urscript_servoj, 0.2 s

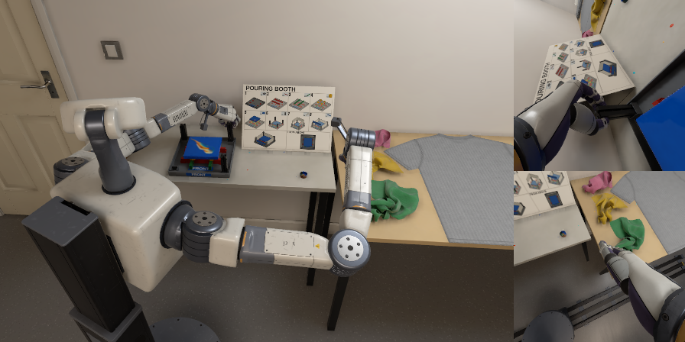R joints 76 70 -54 90 90 -90 50, 541 -391 1054, -24 48 -84, 85 -31 -42, 29, tips 55 104 74, 27 141 100, 4 153 102, -18 145 98, -40 123 85. L joints 72 19 -57 42 72 -46 -61, 828 190 917, 49 21 -85, -46 89 -4, 19, tips 16 -28 125, 24 -61 125, 6 -61 125, -10 -43 56, -22 -42 51. Torso joints 661. Base. Camera -362 -614 1846, 67 37 -65, 48 -88 -1
servoj([1.3192, 1.2144, -0.9499, 1.5742, 1.5687, -1.5775, 0.8795]) # right
rq_move(179) # right
set_thumb([0.055, 0.104, 0.074]) # right
set_index([0.027, 0.141, 0.100]) # right
set_middle([0.004, 0.153, 0.102]) # right
set_ring([-0.018, 0.145, 0.098]) # right
set_little([-0.040, 0.123, 0.085]) # right
servoj([1.2622, 0.3377, -1.0027, 0.7303, 1.2578, -0.8040, -1.0684]) # left
rq_move(206) # left
set_thumb([0.016, -0.028, 0.125]) # left
set_index([0.024, -0.061, 0.125]) # left
set_middle([0.006, -0.061, 0.125]) # left
set_ring([-0.010, -0.043, 0.056]) # left
set_little([-0.022, -0.042, 0.051]) # left
set_torso([0.661])
set_base([0.000, 0.000, 0.0000])

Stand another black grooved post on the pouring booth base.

set_index([0.027, 0.143, 0.097]) # right
set_middle([0.004, 0.153, 0.103]) # right
servoj([1.2685, 0.3191, -0.9946, 0.6881, 1.2875, -0.8223, -1.1392]) # left
rq_move(247) # left
set_thumb([0.019, -0.047, 0.120]) # left
set_index([0.023, -0.052, 0.122]) # left
set_middle([0.005, -0.054, 0.122]) # left
set_ring([-0.010, -0.044, 0.056]) # left
set_little([-0.021, -0.042, 0.051]) # left
set_base([0.000, 0.000, 0.0003])
